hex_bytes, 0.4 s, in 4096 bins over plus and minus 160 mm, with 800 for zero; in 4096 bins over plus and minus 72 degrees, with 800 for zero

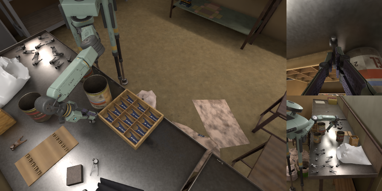R -280 784 409, 46 85 24, -47 1 88, 5. Base. Camera 840, -1 82 57, 100 1 0

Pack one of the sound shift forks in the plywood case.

8437937078388366B5FF1800800800
